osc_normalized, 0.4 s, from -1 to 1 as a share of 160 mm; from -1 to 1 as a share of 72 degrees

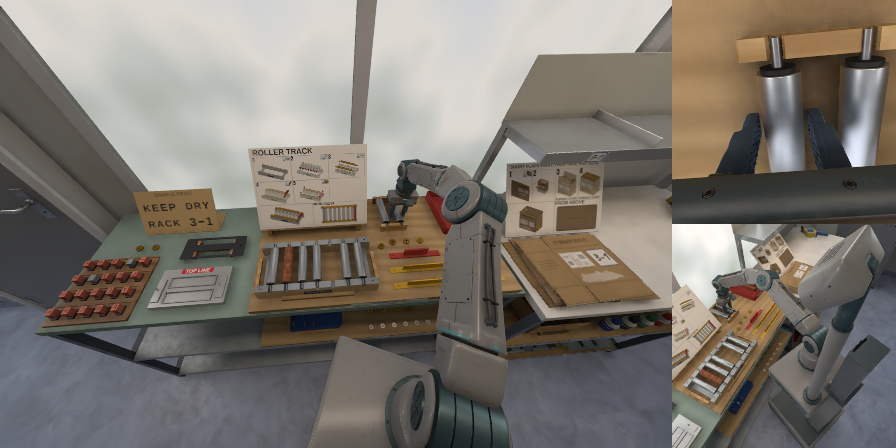R 722 133 47, 0 0 -100, -39 92 0, 39. Base. Head 18 48. Camera -1 175 734, 64 21 -74, 31 -95 0

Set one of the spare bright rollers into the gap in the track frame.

[-0.002, -0.002, 0.016, 0.000, 0.000, 0.000, 1.00, 0.000, 0.000, 0.000, 0.000, 0.000]
